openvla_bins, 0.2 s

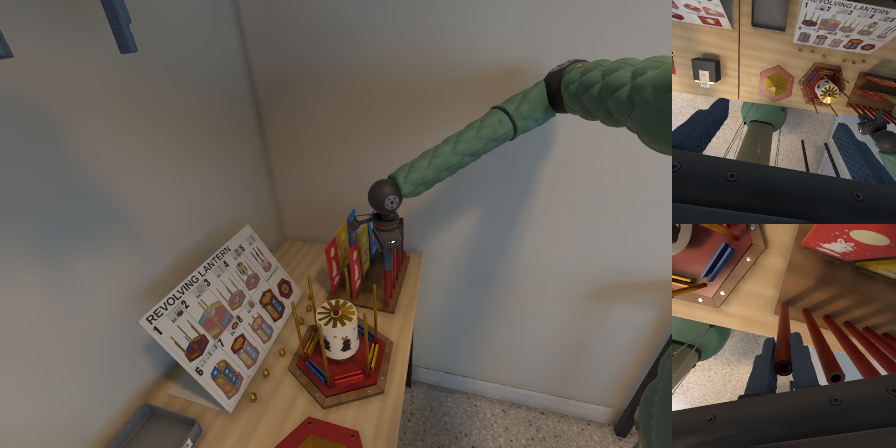R 143 112 876, 9 87 48, -16 -46 87, 15. L -269 -184 311, 10 87 48, 39 -47 79, 110. Base. Camera 710, -9 -87 -48

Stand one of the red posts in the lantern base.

125 109 116 128 128 128 0 128 128 128 128 128 128 255 128 128 128
